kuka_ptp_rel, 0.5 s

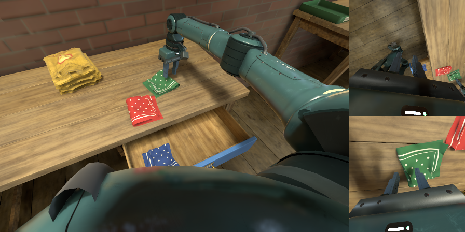R joints 77 21 -75 31 83 -82 -8, 645 -265 865, 3 15 -99, -28 95 13, 42. L joints 98 90 -65 131 112 -109 -78, 281 348 1094, 7 -5 -100, 83 -55 9, 29. Torso joints 385. Base. Head -25 52. Camera 97 -32 1306, 56 -26 -79, -42 -91 0

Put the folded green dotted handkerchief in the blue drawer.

R: PTP_REL {A1 -0.89, A2 -3.95, A3 0.02, A4 -7.58, A5 -0.73, A6 1.57, A7 -3.68}
L: PTP_REL {A1 -0.01, A2 0.04, A3 -0.01, A4 -0.01, A5 -0.01, A6 0.01, A7 -0.05}
